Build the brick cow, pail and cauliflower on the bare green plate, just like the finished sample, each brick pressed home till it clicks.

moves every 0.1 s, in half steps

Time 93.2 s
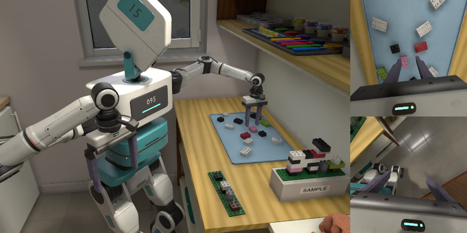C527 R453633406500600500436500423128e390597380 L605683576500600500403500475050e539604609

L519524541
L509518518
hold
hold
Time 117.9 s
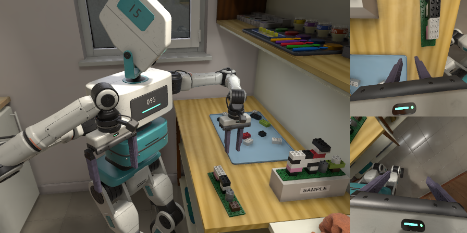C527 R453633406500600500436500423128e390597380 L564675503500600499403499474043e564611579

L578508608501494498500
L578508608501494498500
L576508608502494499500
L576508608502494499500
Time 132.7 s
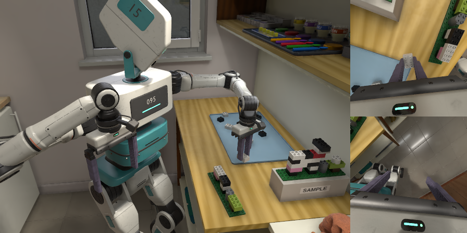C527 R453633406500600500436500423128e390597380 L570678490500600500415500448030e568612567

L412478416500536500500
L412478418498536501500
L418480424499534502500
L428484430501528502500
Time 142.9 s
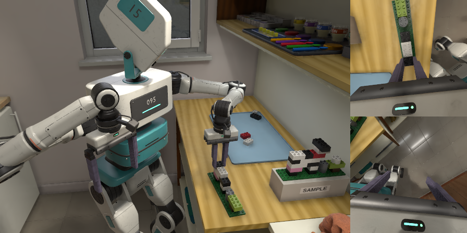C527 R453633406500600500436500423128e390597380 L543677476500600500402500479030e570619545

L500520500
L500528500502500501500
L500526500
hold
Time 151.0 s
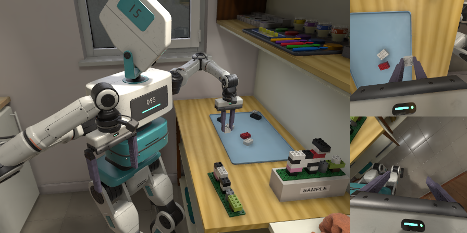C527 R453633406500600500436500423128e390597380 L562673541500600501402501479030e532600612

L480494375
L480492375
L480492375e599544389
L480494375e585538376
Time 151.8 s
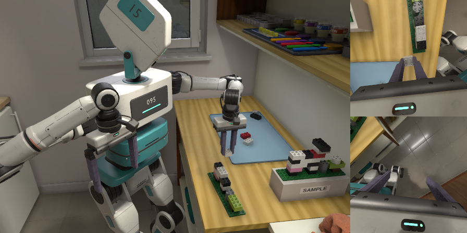C527 R453633406500600500436500423128e390597380 L553669485500600501402500478030e569616561

L479492373
L478494378e501490378
L480500385e492480392
L482510401e487486412
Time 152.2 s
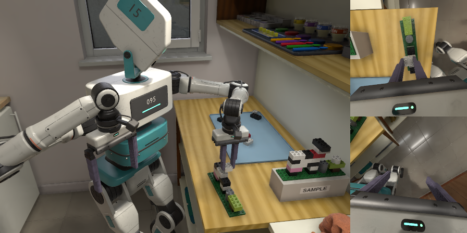C527 R453633406500600500436500423128e390597380 L548669459500600501402501478030e570614532

L488528445
L495540487
L499530504
hold
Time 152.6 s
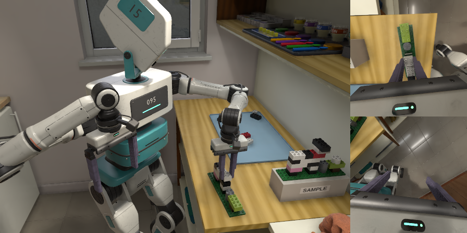C527 R453633407500600500436500423128e390597380 L547675455500600500402501478030e569616526

hold
hold
L499506502
L499510504
hold
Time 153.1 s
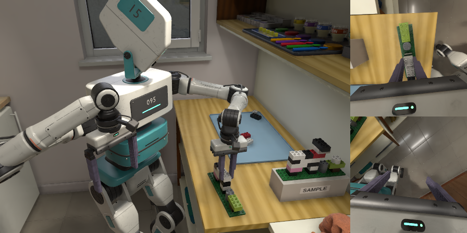C527 R453633406500600500436500423128e390597380 L547676456500600500402500479030e569617527

hold
hold
L498508501
L496516501
L498522501
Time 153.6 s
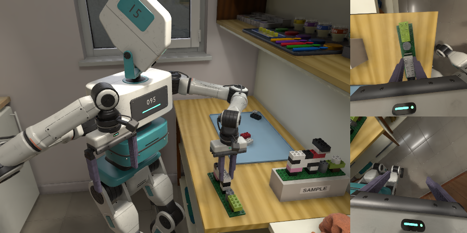C527 R453633406500600500436500423128e390597380 L547677456501600500402501479030e569617527

L501530502502500501500
L502528501
hold
hold
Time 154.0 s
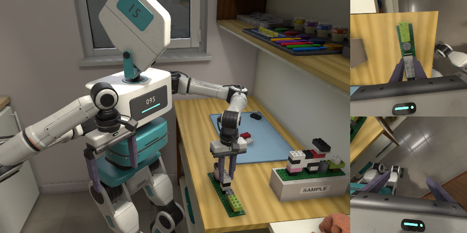C527 R453633407500600500436500423128e390597380 L547678456501600500402501479030e568618527

L501516502
L501504502500500500520
L500502500
hold
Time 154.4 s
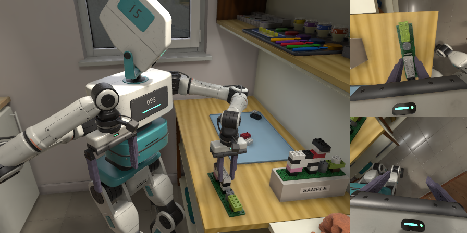C527 R453633406500600500436500423128e390597380 L547678456501600500402501479049e569618527

L500500500
hold
hold
L503466505
L508438516500496500493
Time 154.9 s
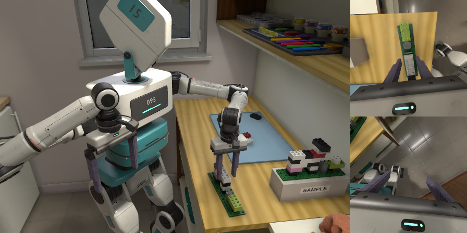C527 R453633406500600500436500423128e390597380 L547673457501600500402501478050e569616528

L525454557498486499500
L544486598496478499500
L553502616494472500500
L554508620496468499500
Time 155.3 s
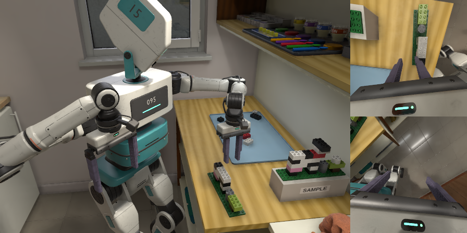C527 R453633407500600500436500423128e390597380 L557669478502600495408500461043e571614550

L552510619497466497500
L554510618495466497500
L554510618495468497500
L554510620497468497500
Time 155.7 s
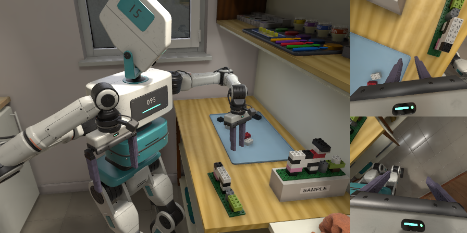C527 R453633406500600500436500423128e390597380 L569672505506600492421500439043e562612581

L556510620497466495500
L554510620497466495500
L554508620497468495500
L556508620497468495500
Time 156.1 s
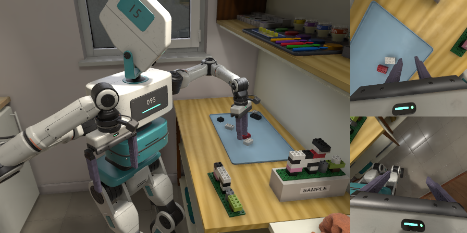C527 R453633406500600500436500423128e390597380 L581674531512599491439500421043e545605604

L556508620497466495500e425474555
L554508620498466492500
L554508620498466492500
L555510622498468494500
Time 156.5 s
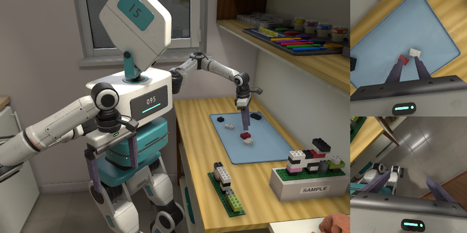C527 R453633406500600500436500423128e390597380 L594675558519598492462500408043e529600614

L554510620498468494500
L555508622500466492500e470496512
L555508622500466492500e476504510
L554508620500468492500
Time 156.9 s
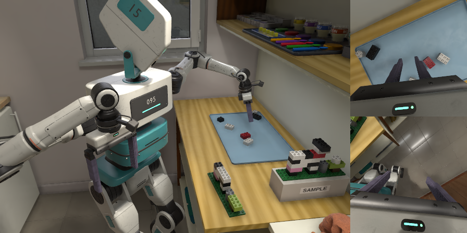C527 R453633406500600500436500423128e390597380 L606678586525597496487500401043e522598617

L555508622500468492500
L555508622502466491500
L554508620502466491500
L554510618502468493500e526514489
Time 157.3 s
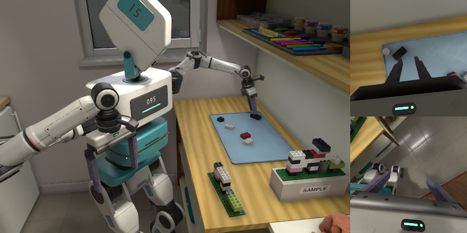C527 R453633406500600500436500423128e390597380 L618679613530595503512500401043e523598617

L552510612502470493500e535518485
L547510601502474493500e539516482
L534518574503482495500e535516483
L521526542
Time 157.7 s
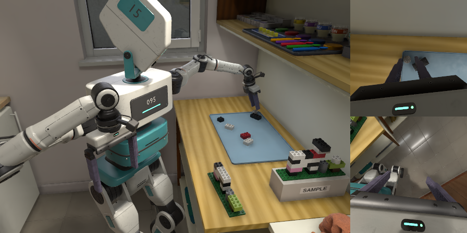C527 R453633406500600500436500423128e390597380 L626683633532594509529500404043e532603613

L511518518502498499500
hold
hold
hold
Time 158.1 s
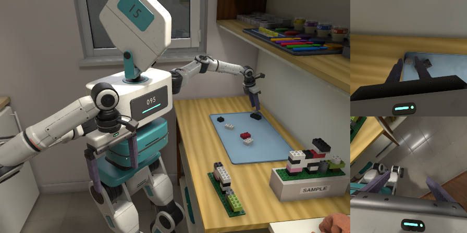C527 R453633406500600500436500423128e390597380 L627684634533594510529500404043e534604612

hold
L499520498
L499534498
L500530500
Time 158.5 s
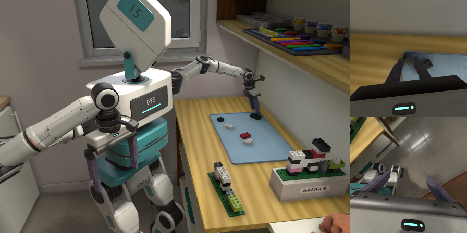C527 R453633406500600500436500423128e390597380 L627689634533594510529500404043e535604611

L498520501500500500477
L500510500
hold
hold
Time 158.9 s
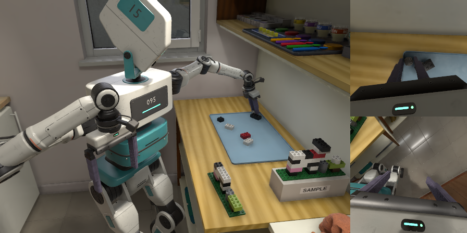C527 R453633406500600500436500423128e390597380 L627691634533594510529500404031e536604611

L499500498
hold
hold
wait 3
L498466494
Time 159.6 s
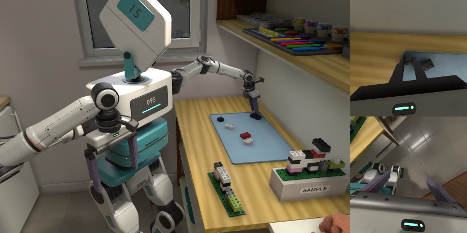C527 R453633406500600500436500423128e390597380 L627691634533594510529500404030e536604611

L495436481500504500500
L482448439500512500500
L472476392500522500500e454484522
L466490370500528500500e463490518
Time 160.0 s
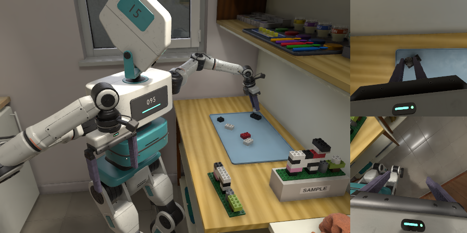C527 R453633406500600500436500423128e390597380 L624681620534594508520501402030e527600615

L465496367498530501500e476490510
L465498367499530502500e485496506
L465498367499530502500
L465498367498530501500
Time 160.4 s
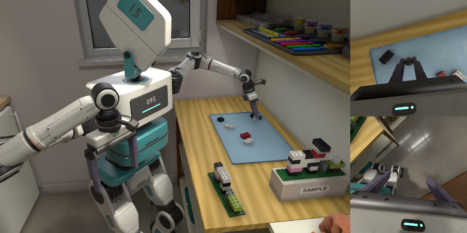C527 R453633406500600500436500423128e390597380 L616680591535594500497501400030e524599617

L462498365498532501500
L463498365499532502500
L465498367499530502500
L465498368498530501500
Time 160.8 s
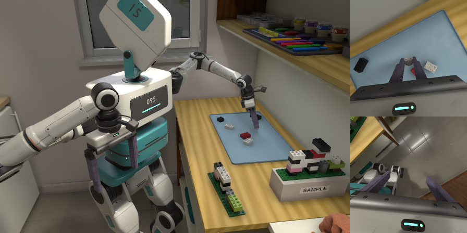C527 R453633406500600500436500423128e390597380 L608679561533594492474501403030e529599614

L464496369498530501500
L464496369501530502500
L464496369501532502500
L464496369498532501500
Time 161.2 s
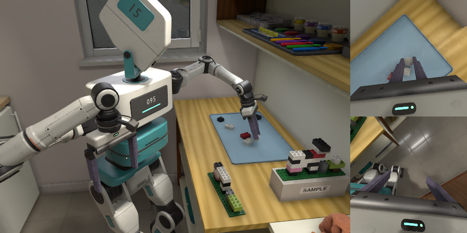C527 R453633406500600500436500423128e390597380 L599678532530594484452501412030e542604606

L464496369498530501500
L464496369498530501500
L464496369498530501500e566524421
L462496369500530500500
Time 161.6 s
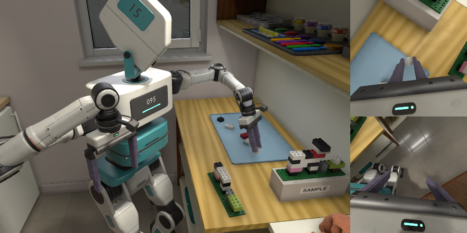C527 R453633406500600500436500423128e390597380 L591677502525594477433500426030e557611591

L456496371499530498500
L443498376498530501500
L434496383498530501500
L430494384498530501500e530508395
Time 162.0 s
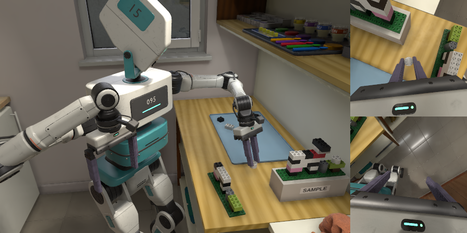C527 R453633406500600500436500423128e390597380 L579676475519594472417500444030e567615569

L428496384500530500500
L426496385500530500500
L429496386498530501500
L433496394498528501500
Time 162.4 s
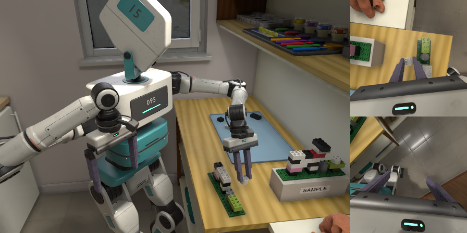C527 R453633406500600500436500423128e390597380 L563675449512594469407500464030e571617543

L440500404498524501500
L455512429498516501500
L472520458498508499500
L489516480
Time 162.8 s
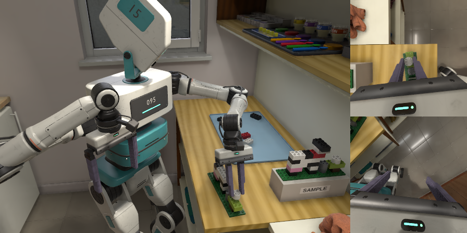C527 R453633406500600500436500423128e390597380 L552678433508594467403501477030e568619527

hold
hold
hold
L500504500500504500500
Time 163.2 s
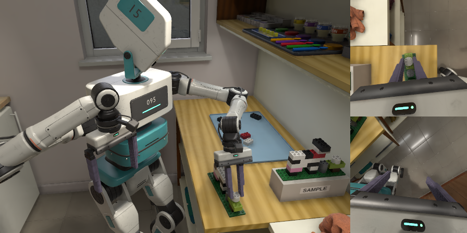C527 R453633406500600500436500423128e390597380 L552678432508594467403500477030e568619526

L500508500
L500506500500502500500
hold
hold
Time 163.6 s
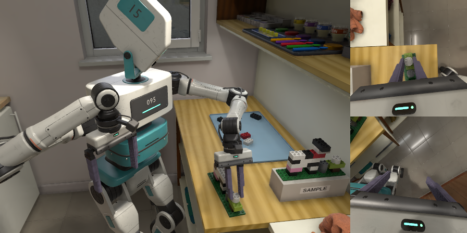C527 R453633406500600500436500423128e390597380 L552679432508594467402500479030e568620526

L498508501
L496516501
L498524501502502501500
L500536500
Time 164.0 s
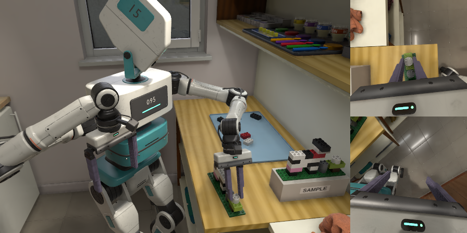C527 R453633407500600500436500423128e390597380 L552681432508594466402501480030e568621526

L501532502
hold
hold
hold
L501518502
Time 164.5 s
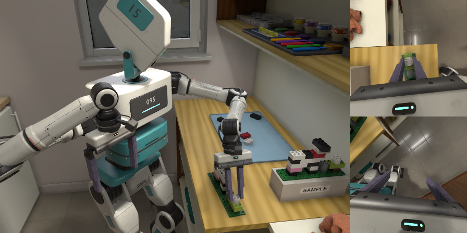C527 R453633407500600500436500423128e390597380 L552681432507594466402500480030e568621527

L501506502502500499520
L499502502
hold
hold
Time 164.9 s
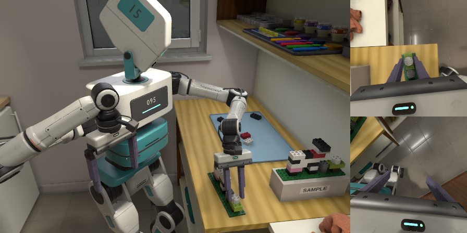C527 R453633406500600500436500423128e390597380 L552681432508594466402501480049e568621527

hold
hold
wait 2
L500464500500498500500e503474497
L502432506501496502500
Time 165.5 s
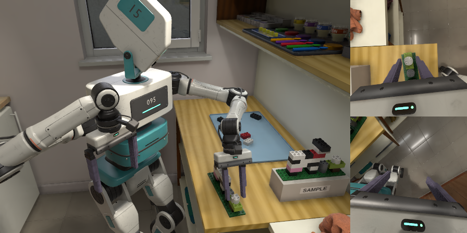C527 R453633406500600500436500423128e390597380 L552678432508594467402501479050e568619526

L508434539504494501500
L515456579506488500500
L520482608507484502500
L520504623507484504500
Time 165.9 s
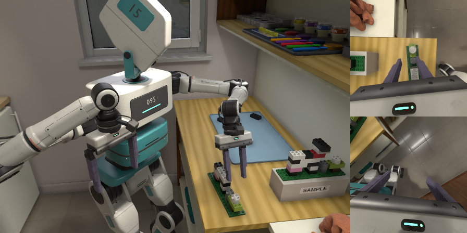C527 R453633406500600500436500423128e390597380 L555667447509595470404501471050e571613538

L519516629509484504500
L520516631509482504500
L522516631509482504500
L522516631509482504500
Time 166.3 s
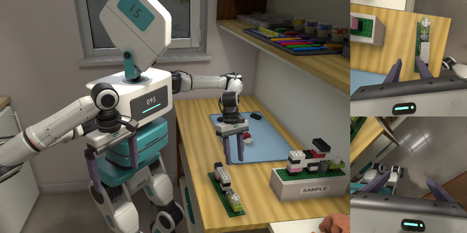C527 R453633406500600500436500423128e390597380 L559671476511597477409500459050e569613564

L520516631509482504500
L520516631510484506500
L520516631510484506500
L519516629509482504500
